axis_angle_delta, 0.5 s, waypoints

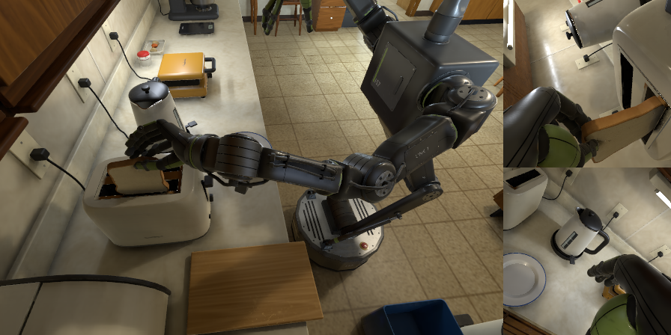R 424 -55 372, 0 0 -100, 100 0 0, 96, tips 15 -12 123, 21 106 124, 4 106 125, -13 107 122, -28 104 102. L 783 308 274, 93 12 -34, -13 99 0, 0, tips 15 -41 123, 21 -55 125, 4 -55 125, -13 -51 122, -28 -53 109. Camera 599 645 636, -7 -64 -77, -99 10 1

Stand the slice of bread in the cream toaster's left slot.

right position: 0.0 0.0 0.0; rotation: 0.66 -0.72 -0.19 0.1
left position: 0.0 -0.2 -4.9; rotation: 0.07 -0.62 -0.78 0.1; gripper: 0.0; thumb: 0.0 -0.1 0.0; index: 0.0 0.3 0.0; middle: 0.0 0.1 0.0; ring: 0.0 0.1 0.0; little: 0.0 0.1 0.0
